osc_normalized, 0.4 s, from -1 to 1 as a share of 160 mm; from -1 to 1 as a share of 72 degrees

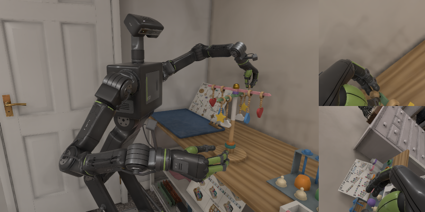R 461 -372 1100, 57 82 0, 82 -57 -8, 30, tips 15 24 125, 24 69 126, 6 69 125, -10 40 66, -22 39 59. L 539 354 1178, -5 6 -100, -71 -70 -1, 8, tips 15 -35 124, 24 -58 124, 6 -59 125, -10 -43 56, -22 -42 51. Base. Camera 510 -932 1383, -36 89 -27, 93 37 0

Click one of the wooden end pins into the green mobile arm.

[0.000, 0.000, 0.000, 0.000, 0.000, 0.000, 0.37, 0.000, 0.000, 0.000, 0.000, 0.000, 0.000, 0.000, 0.000, 0.000, 0.000, 0.000, 0.000, 0.000, 0.000, 0.000, 0.000, 0.006, -0.011, 0.000, 0.000, 0.000, 1.00, 0.000, 0.000, 0.000, 0.000, 0.000, 0.000, 0.000, 0.000, 0.000, 0.000, 0.000, 0.000, 0.000, 0.000, 0.000, 0.000, 0.000, 0.000]
